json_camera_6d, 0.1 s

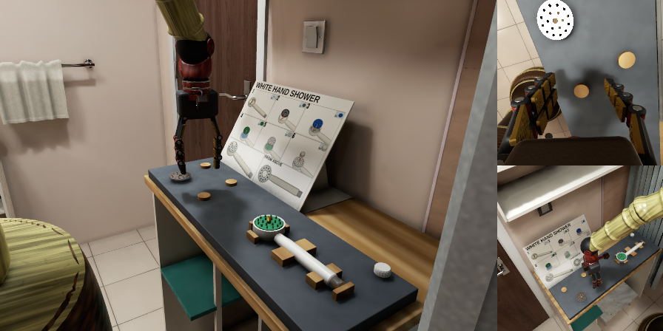R -123 -7 883, -1 94 35, 95 -10 31, 74. Camera 422, 2 -93 -36
{"arm": {"position": [-0.123, -0.007, 0.883], "rotation": [-0.325, -0.333, 0.885, 0.945, -0.103, 0.309], "gripper": 0.074}}

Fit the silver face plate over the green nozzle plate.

{"arm": {"position": [-0.159, -0.012, 0.929], "rotation": [-0.326, -0.341, 0.881, 0.945, -0.100, 0.311], "gripper": 0.074}}
